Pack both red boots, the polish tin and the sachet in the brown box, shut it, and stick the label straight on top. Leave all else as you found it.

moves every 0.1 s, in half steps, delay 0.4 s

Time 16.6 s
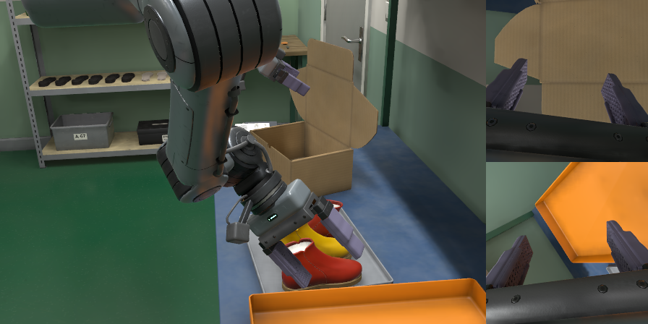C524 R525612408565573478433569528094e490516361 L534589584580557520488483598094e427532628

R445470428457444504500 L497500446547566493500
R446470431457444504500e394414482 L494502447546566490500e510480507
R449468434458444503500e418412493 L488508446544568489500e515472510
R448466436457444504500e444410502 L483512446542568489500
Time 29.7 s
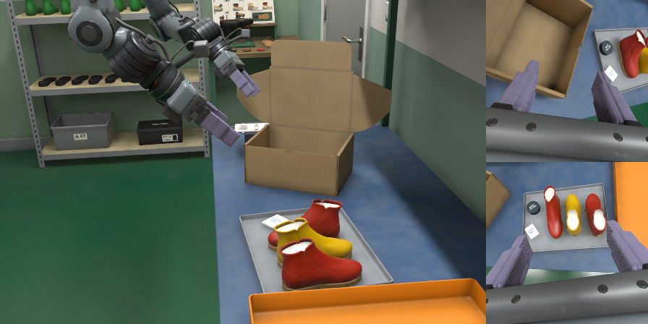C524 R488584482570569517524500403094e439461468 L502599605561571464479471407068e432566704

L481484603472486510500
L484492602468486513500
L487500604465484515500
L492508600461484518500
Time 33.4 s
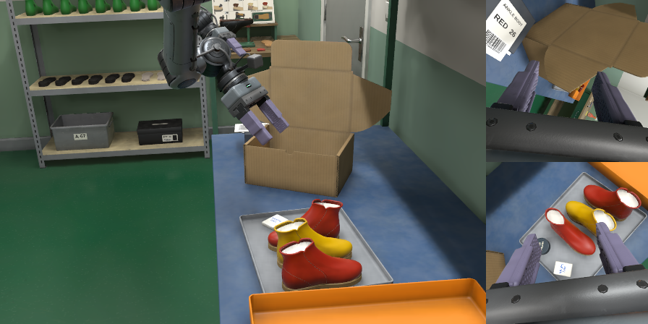C524 R513600515560572465449502414070e475514474 L493595669557553438536415461068e400517748

R509510514500506500500e496478491
R503508506498506499500e485474485
R499508506500506500500e485496490
R502508510500506500500e489516499
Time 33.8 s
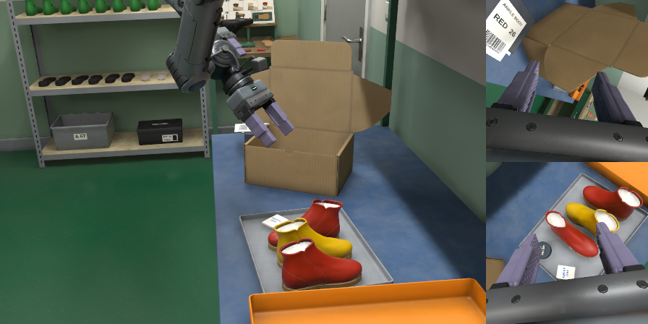C524 R515601515559571462445501417070e484513479 L493595669557553437536415461068e400517748

R504516514499508502500e496536507
R516528522500514500500e509562525
R519540528502520501500e516580542
R522548535502522501500e511582547
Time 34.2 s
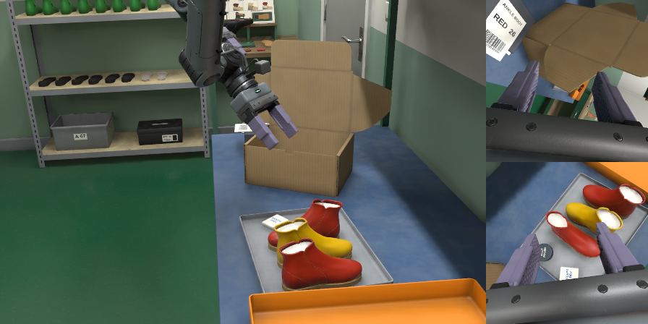C524 R517603517557571459441501419070e484509477 L493595669557553437536415461068e400517748

R528560542500526500500e506592557
R532570546500530500500e497604569
R534576552502532501500e483606575
R533578549502532501500e473602581
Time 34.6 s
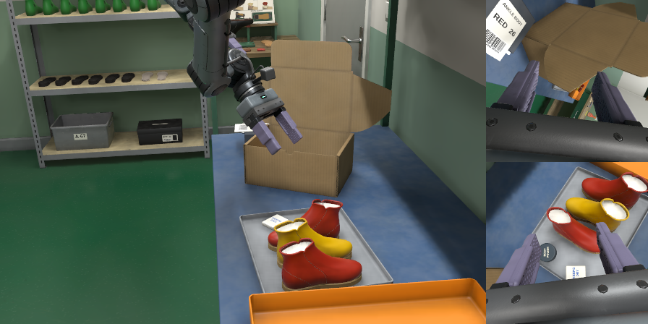C524 R520609522552571453433500426070e485521482 L493595669557553437536415461068e400517748

R532578546500530500500e469594592
R531576544501528498500e468584603
R527566539501524498500e472566596
R520550531500518500500e478546579
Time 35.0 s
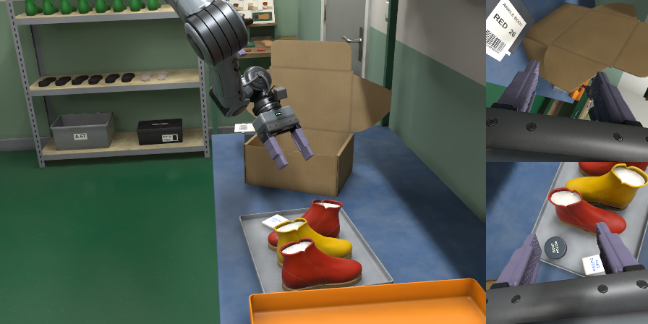C524 R526624532540572443418500443070e484544497 L493595669557553438536415461068e400517748

R514526516500510500500
hold
hold
hold
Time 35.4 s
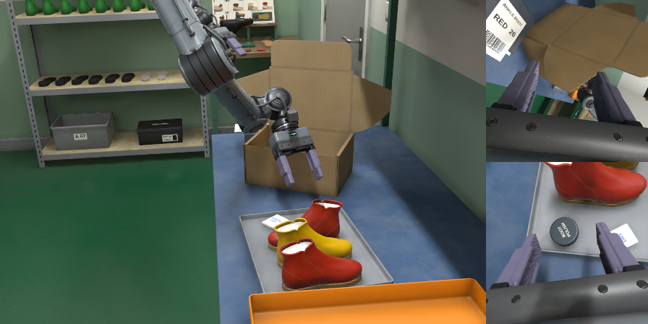C524 R532641541526572435407500462070e477562518 L493595669557553438536415461068e400517748

hold
hold
R508522484
R516546466
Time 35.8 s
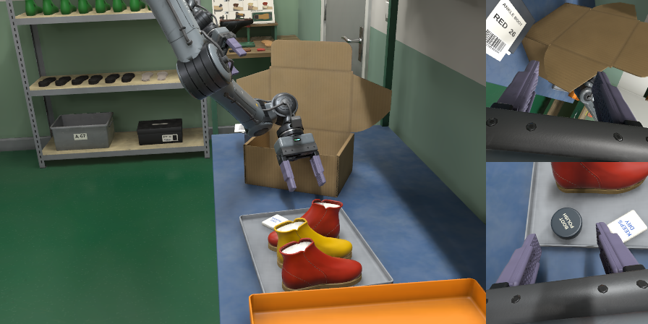C524 R534644543523572434406499467070e475565524 L493595669557553437536415461068e400517748

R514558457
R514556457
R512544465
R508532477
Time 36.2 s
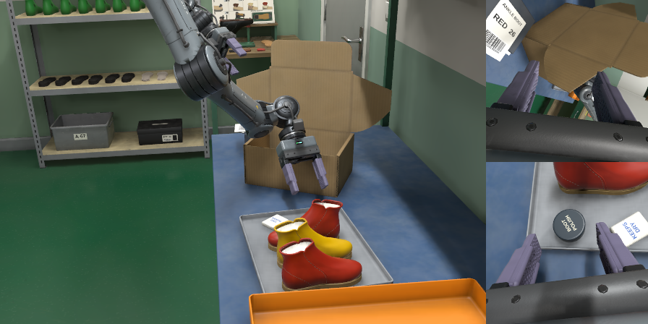C524 R535648540523572434406500467070e474566525 L493595669557553437536415461068e400517748

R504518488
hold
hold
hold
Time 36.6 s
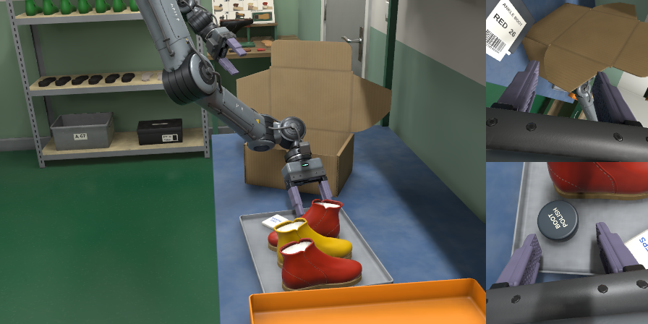C524 R538659532523572434406499467070e466571531 L493595669557553437536415461068e400517748

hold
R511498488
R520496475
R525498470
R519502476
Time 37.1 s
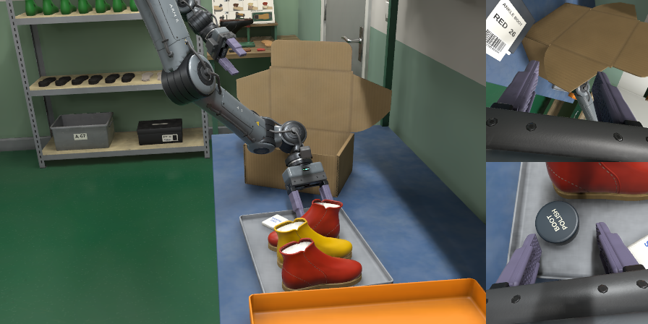C524 R538660531523572434406500466070e466571531 L493595669557553437536415461068e400517748

R508502489
hold
R500500500
hold
